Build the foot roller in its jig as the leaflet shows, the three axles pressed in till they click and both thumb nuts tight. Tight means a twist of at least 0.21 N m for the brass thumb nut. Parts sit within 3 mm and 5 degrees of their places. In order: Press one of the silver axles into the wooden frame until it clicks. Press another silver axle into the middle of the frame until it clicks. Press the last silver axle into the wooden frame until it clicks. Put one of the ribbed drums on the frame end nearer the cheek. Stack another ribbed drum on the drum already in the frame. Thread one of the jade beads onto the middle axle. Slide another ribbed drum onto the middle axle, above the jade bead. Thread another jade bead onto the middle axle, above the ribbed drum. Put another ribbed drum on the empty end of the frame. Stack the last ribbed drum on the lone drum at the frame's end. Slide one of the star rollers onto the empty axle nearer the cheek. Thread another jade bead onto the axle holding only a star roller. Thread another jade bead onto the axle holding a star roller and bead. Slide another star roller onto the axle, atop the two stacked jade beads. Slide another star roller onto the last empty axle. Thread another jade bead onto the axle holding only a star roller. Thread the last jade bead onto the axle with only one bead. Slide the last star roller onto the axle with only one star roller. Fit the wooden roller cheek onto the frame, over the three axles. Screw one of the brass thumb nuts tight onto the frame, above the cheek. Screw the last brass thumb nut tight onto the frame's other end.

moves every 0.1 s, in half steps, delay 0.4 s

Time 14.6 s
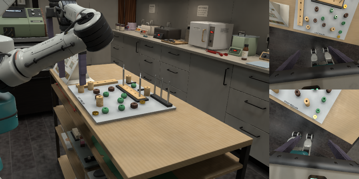C519 R440572484500600500574500433128e473517418 L409547551500600500574500433128e336493557

hold
R500494500 L500494500
R500480500e500482500 L500480500e500482500
R500464500e500464500 L500464500e500464500
R500454500e500456500 L500454500e500456500
R500452500e498456500 L500452500e502456498
R500454500e500458500 L500456500e502458498
R500466500e500462500 L500466500e498462502
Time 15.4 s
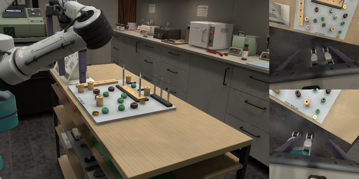C519 R440568484500600500574500433128e473515418 L409544551500600500574500433128e336492557

R500484500e502474500 L500482500e499472504
hold
hold
hold
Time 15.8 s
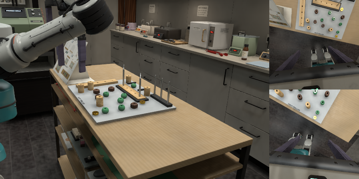C519 R440558484500600500574500433128e473505418 L409534551500600500574500433128e336482557

hold
L507498505505504495500
L514496509508506490500
L519494514513510485500
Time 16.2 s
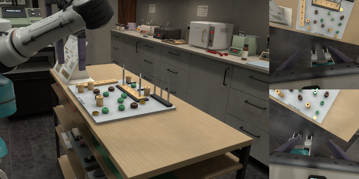C519 R440557484500600500574500433128e473502418 L409533551500600500574500433128e336479558

L525494519516512480500
L529492520518514478500
L531492522520514479500
L529492520518514480500
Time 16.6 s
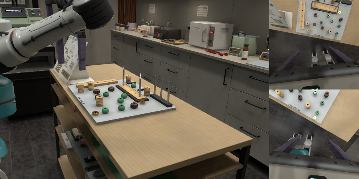C519 R440557484500600500574500433128e473502418 L411532553505600504572499430128e335479558

L526492519516512480500
L521492514513510483500e480494500
L514494509510508488500
L507498505
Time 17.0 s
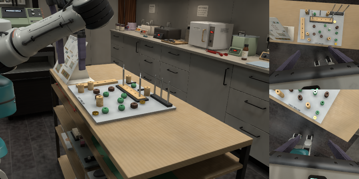C519 R440557484500600500574500433128e473502418 L418531557521596517564499423128e331478558

hold
hold
L500500500
hold
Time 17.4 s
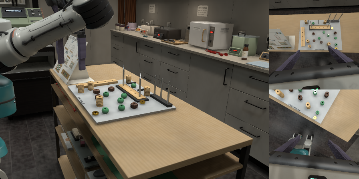C519 R440557484500600500574500433128e473502418 L422529560533591523558500419128e326477559

B501500495
B502500487
B504500477
L502500500 B506500467
B507500459
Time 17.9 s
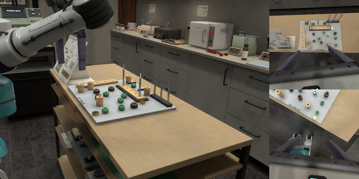C519 R440557484500600500574500433128e473502418 L422529560533591523558500419128e327477559

R502500498 L502500498 B508499451
L502500498 B509499444
B510499437
L502500500 B511500431
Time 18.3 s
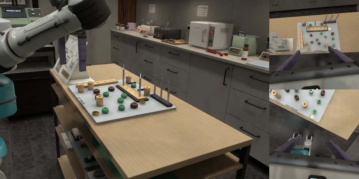C519 R443557479500600500568500427128e470502408 L431529556535591520551500414128e338477562

B512500427
B513499424
B514499421
B514499420
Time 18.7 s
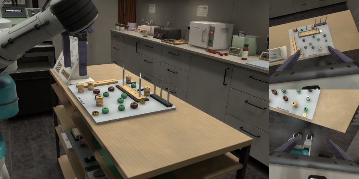C519 R447557466500600500557500418128e464502394 L448529544537592515538500407128e355477565

B513499420
B513499421
B513499424
B512499427
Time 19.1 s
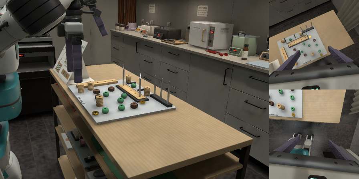C519 R451557447500600500536500407128e451502373 L469529523540592506515500401128e384477565

L500500500 B511499432
B510499437
B509500444
B508500451
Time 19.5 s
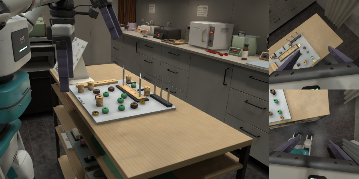C519 R450557427500600500513500401128e432502355 L486529496540592496491500400128e413477557

B507500459
L500500502 B506500468
R500500502 B504500477
B502500487
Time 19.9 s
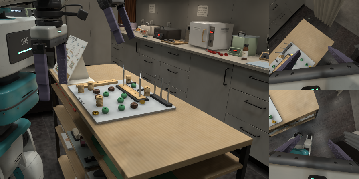C519 R445557412500600500493500400128e413502344 L494529472539592489472500404128e434477546

R500500502 L499500504
hold
hold
hold
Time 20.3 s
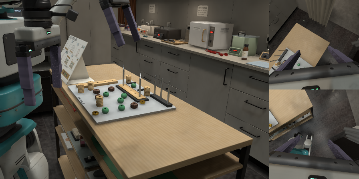C519 R442557404500600500483500401128e403502340 L497529459537592485462500407128e444477539

L506508521498492502460
L516518548499482504460
L524526573498476509460
L528532584496470511460e498516547
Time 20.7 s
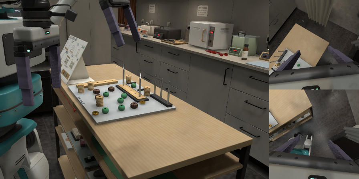C519 R441557404500600500482500402128e403502340 L496529459537591484462500408128e445477539

L530536592496466511460e496516548
L530534592498466511460e495520546
L530534592498466511460e497524544
L530534592498466509474e497524542
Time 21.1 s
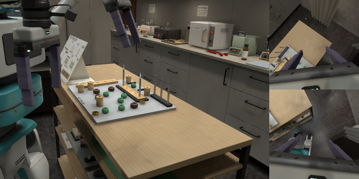C519 R441557404500600500482500402128e403502340 L500534471535593488475497403088e445480548

L530534594498466511500e496524540
L530534592498466511500e499524535
L529534590498466511500e504534536
L529534590498466509500e507540535
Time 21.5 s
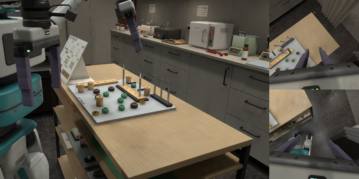C519 R441557404500600500482500402128e403502340 L507541491530595494502493400030e444485558

L530534592498466509500e504536530
L530534592498468511500e505536525
L529534590498468511500e509540523
L529534590498466511500
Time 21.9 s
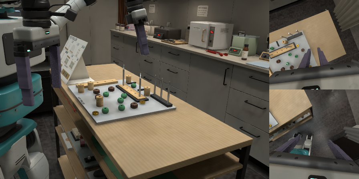C519 R441557404500600500482500402128e403502340 L513549511523597498528492404030e445493566

L529534590498466509500
L529534590498466509500
L527534590498466509500
L529534590498466509500
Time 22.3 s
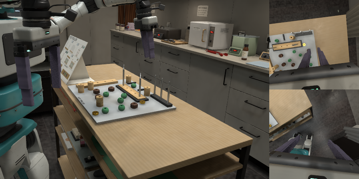C519 R441557404500600500482500402128e403502340 L519557531515599501551493414030e446501571

L529534588498468511500
L528532584498470511500
L522524567499474506500
L516516546501482504500
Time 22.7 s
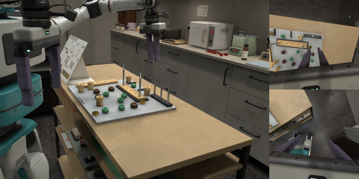C519 R441557404500600500482500402128e403502340 L525563549508600501570495429030e448505571

L509508525
L506504507502498500500
L502502500
hold
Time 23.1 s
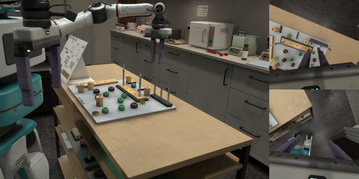C519 R441557404500600500482500402128e403502340 L530570568500600499585500448030e456511565

hold
hold
L498520502
L495540505
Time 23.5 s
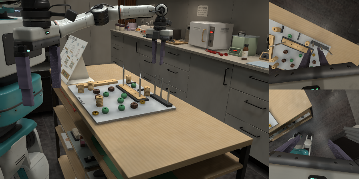C519 R441557404500600500482500402128e403502340 L531571569500600500586500450030e457512565

L493552506
L493552506
L495548503
L498544500
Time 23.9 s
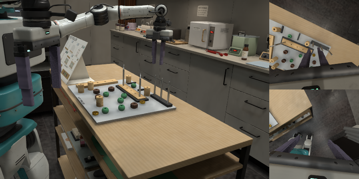C519 R441557404500600500482500402128e403502340 L531573570500600500586500450030e456512566

L500544500
L500544500
L500542500
L500540500
